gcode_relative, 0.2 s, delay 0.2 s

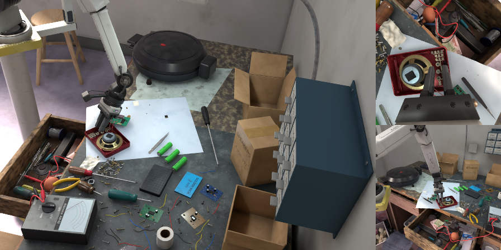R 473 151 36, 6 -52 -85, -100 -10 0, 15. Camera 1425 -192 926, -60 45 -66, 54 84 8

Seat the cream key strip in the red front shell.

G91 G1 X0.1 Y0.2 Z0.5
